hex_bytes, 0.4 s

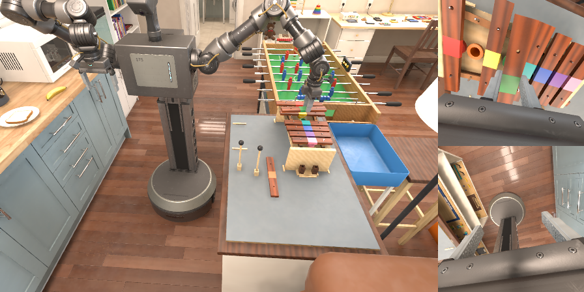R -486 485 901, 0 100 0, -99 0 12, 110. L 428 637 985, 0 100 0, 3 0 -100, 33. Base. Camera 866, 0 67 74, 100 0 0

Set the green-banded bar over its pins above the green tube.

8008008008008008000008A17E19468047F78D7CA5800800800
